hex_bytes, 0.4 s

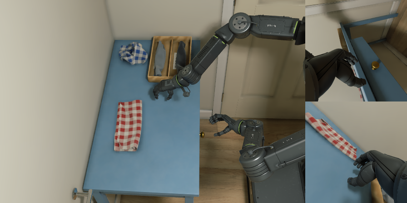R -56 1318 1024, -21 98 2, -97 -21 9, 39, tips 12 13 105, 18 65 106, 3 65 105, -11 66 102, -23 68 92. L 175 1374 874, -85 52 -8, 11 1 -99, 53, tips 12 -6 104, 18 -72 105, 3 -72 105, -11 -73 102, -24 -75 92. Base. Camera 2154, -6 79 60, 100 8 0

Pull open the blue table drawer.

8008008008008008008338008008008008008008008008008008008008008008009917BA8D69206C78B65188008008008017F18007FF7F17FF800800800800800800800800800
